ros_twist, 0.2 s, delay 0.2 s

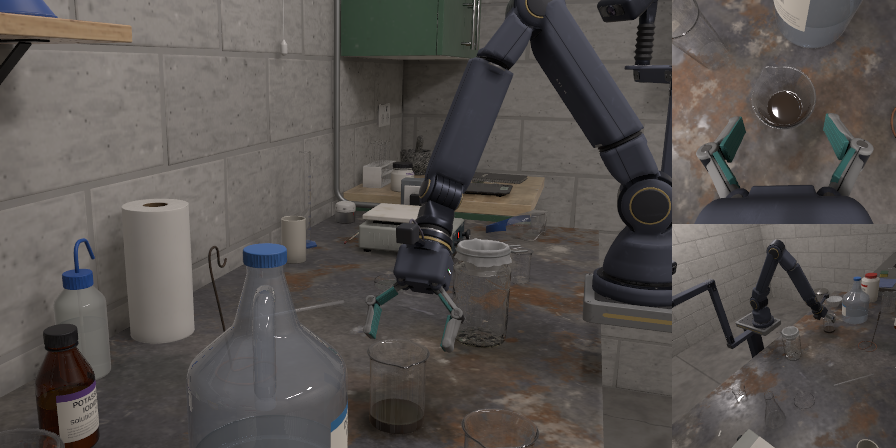R 404 239 98, 4 62 -79, 100 -7 0, 96. Camera 199 1051 453, 34 -91 -22, -94 -35 0

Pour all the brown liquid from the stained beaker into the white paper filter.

twist: {linear: {x: 0.004, y: 0.054, z: -0.066}, angular: {x: 0.00, y: 0.00, z: 0.00}}
gripper: {position: 0.096}
